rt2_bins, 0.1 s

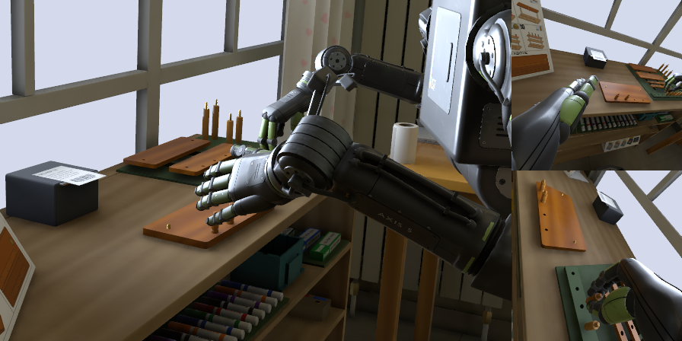R 321 -397 66, 6 3 -100, 90 42 6, 4, tips 15 38 124, 24 56 125, 7 57 125, -10 40 60, -21 40 54. L 336 202 158, -34 -75 -57, -93 37 7, 30, tips 56 -104 75, 26 -144 96, 5 -154 102, -17 -144 97, -39 -121 88. Base. Camera 372 1247 469, 0 -97 -26, -100 -1 6

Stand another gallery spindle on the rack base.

0 131 143 132 129 128 134 255 128 128 128 128 128 128 128 128 128 128 128 128 128 128 127 128 128 128 128 128 128 177 128 128 128 128 128 128 128 128 128 128 128 128 128 128 128 128 128 128
